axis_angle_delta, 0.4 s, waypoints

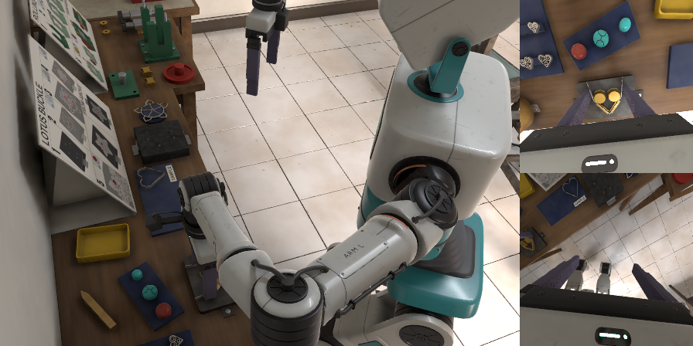R 429 -99 270, 0 0 -100, 0 -100 0, 128. L 405 306 27, 0 0 -100, 64 -77 0, 77. Base. Camera 162 808 897, 19 -68 -71, -94 -32 6

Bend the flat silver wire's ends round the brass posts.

right position: 0.0 -0.1 0.0; rotation: -0.51 -0.86 -0.04 0.1
left position: 0.2 0.0 0.0; rotation: 0.64 0.76 -0.12 0.3; gripper: 7.4
base: -0.1 0.0 0.0
